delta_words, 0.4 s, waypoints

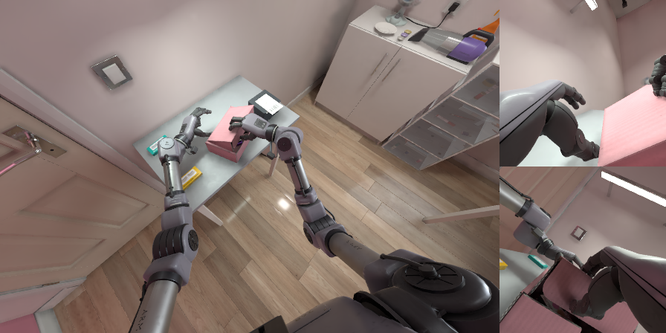R -50 551 416, -62 73 30, -65 -69 32, 43, tips 15 18 124, 23 75 126, 5 75 125, -11 40 64, -27 38 58. L -178 583 489, 59 57 57, 13 63 -77, 77, tips 15 -1 124, 25 -93 126, 5 -93 126, -11 -40 66, -27 -38 59. Base. Camera 668, 0 90 43, 100 0 0

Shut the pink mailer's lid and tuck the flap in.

R right 8 down 14 near 4 tipnear 6 tipright 11 close 5t500502500i500496499m500498499r500500500l500500500 L up 1 tipaway 0 open 1t500500500i500500500m500500500r500500500l500500499 B500500500
